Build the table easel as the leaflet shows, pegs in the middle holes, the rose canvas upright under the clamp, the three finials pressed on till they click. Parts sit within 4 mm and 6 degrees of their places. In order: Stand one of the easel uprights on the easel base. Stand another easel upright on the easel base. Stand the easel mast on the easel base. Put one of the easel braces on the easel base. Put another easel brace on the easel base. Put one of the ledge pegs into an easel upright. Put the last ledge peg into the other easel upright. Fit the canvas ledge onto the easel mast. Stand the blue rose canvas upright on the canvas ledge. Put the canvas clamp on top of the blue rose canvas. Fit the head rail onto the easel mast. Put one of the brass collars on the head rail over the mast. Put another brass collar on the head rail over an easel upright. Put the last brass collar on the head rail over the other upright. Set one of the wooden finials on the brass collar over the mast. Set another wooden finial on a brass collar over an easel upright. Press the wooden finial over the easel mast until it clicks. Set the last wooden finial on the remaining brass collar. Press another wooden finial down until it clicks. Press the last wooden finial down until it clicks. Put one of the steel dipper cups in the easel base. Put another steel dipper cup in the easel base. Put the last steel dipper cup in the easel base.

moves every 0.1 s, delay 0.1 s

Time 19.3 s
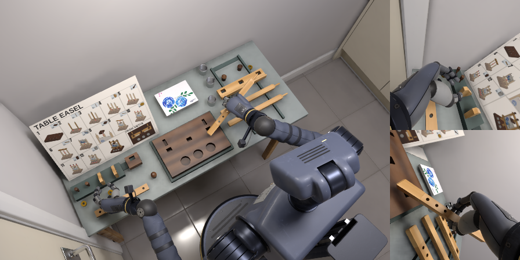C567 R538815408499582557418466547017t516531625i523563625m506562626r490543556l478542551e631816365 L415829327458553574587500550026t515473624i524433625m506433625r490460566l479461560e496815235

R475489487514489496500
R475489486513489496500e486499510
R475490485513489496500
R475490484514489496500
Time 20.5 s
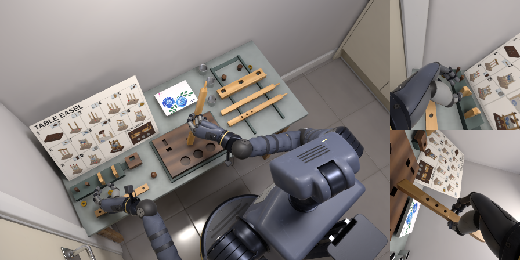C567 R502801387471534589405476479017t516531624i523563625m506562626r490543556l478542551e610816373 L415829327458553574587500550026t515473624i524433625m506433625r490460566l479461560e496815235

R471496478514490497500
R469497478514489497500
R468499478514490496500
R469502479513491497500
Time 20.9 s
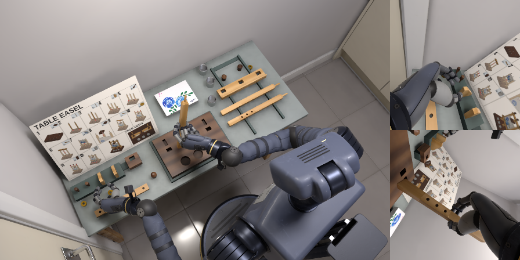C567 R488798378459516590409488460017t516531624i523563625m506562626r490543556l478542551e600815375 L415829327458553574587500550026t515473624i524433625m506433625r490460566l479461560e496815235

R475505483510493498500m499486493
R482509489507495498500
R490508494504497499500
hold
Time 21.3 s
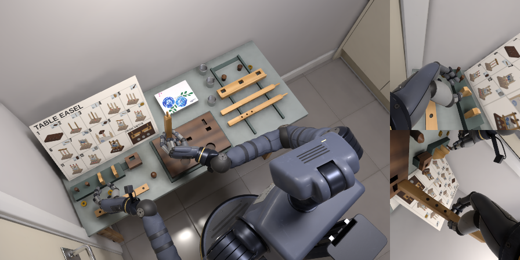C567 R478799371451504587413498451016t516531624i523563625m506562625r490543556l478542551e591814374 L415830327458553574587500550026t515473624i524433625m506433625r490460566l479461560e496815235

R500500500
hold
Rt500522493
R500501500501500500500
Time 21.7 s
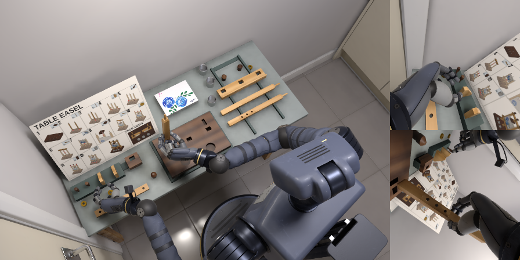C567 R476801370449503586414500449017t516531624i523563625m506562625r490543556l478542551e591814374 L415829327458553574587500550026t515473624i524433625m506433625r490460566l479461560e496815235

R501502499502500499500
R501503499502500498500
R501503499502501498500
hold
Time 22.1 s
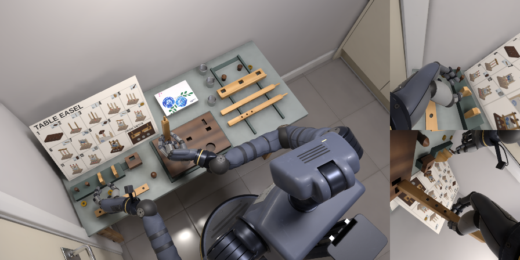C567 R476801369449502586414502449017t516530625i523562625m506561625r490543556l478542551e591814374 L415829327458553574587500550026t515473624i524433625m506433625r490460566l479461560e496815235

R500501499501500499500
R500500500
hold
hold
R500500500499500501500
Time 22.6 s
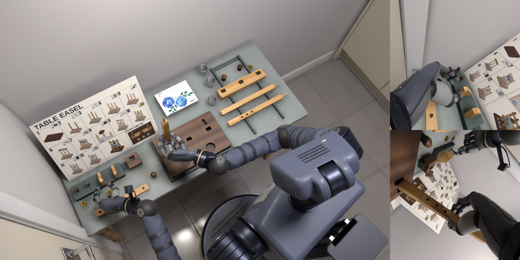C567 R476802369450501586414505450017t516530625i523562625m506561625r490543556l478542551e590814374 L415829327458553574587500550026t515473624i524433625m506433625r490460566l479461560e496815235

R501500500499501501500
R501501499499501500500e499499501
R500504499
R500506500
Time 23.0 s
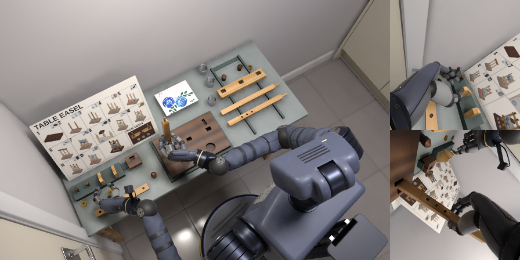C567 R476802369451502587413504450017t516530625i523562625m506561625r490543556l478542551e590814374 L415829327458553574587500550026t515473624i524433625m506433625r490460566l479461560e496815235

R500506500
R500504500
hold
hold
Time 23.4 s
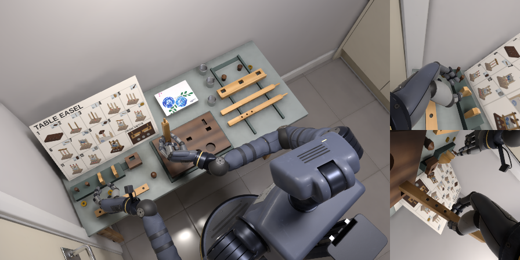C567 R476805369450502587413504450017t516530625i523562625m506561625r490543556l478542551e591814374 L415829327458553574587500550026t515473624i524433625m506433625r490460566l479461560e496815235

R501502500
R501507500
R500513500
R500516500
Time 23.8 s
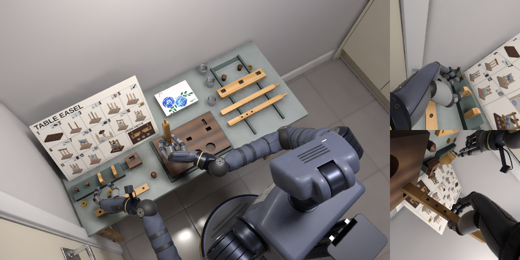C567 R476806369451502587413503450017t516530625i523562625m506561625r490543556l478542551e592814373 L415829327458553574587500550026t515473624i524433625m506433625r490460566l479461560e496815235

R500514500
R500508500
R500503500
hold
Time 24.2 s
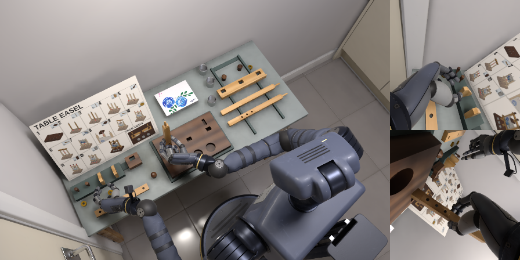C567 R476812369451502587413503450017t515530625i523562625m506561625r490543556l478542551e593815372 L415829327458553574587500550026t515473624i524433625m506433625r490460566l479461560e496815235

hold
Rt500511497i500496499m500493497
Rt501500500i500499500m500499500
Rt500499500i500502500m500501500
Rt500498500i500503500m500503500
Rt500497500i500504500m500504500
Rt500492499i500508500m500509499r500499502l500499501
Ri500507500m500509500r500500504l501498505
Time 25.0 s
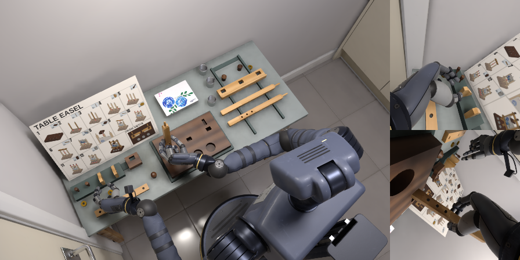C567 R476812369451502587413504450023t515527625i524566625m506565625r490543556l478542551e593815372 L415829327458553574587500550026t515473624i524433625m506433625r490460566l479461560e496815235

Rr500499504l500499503
Rt500498500i500502500r500497504l501498505
Rr500497504l500500503
Rr500499504
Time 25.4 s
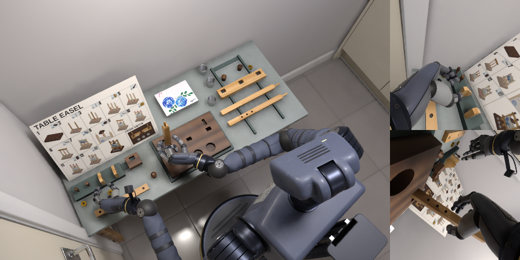C567 R476812369451502587413504450038t515520624i524572625m506573625r490542560l478540555e593815372 L415829327458553574587500550026t515473624i524433625m506433625r490460566l479461560e496815235

Rr500501503l500500502
Rr500500502
Rr500500502
Rl501500501
R503500495
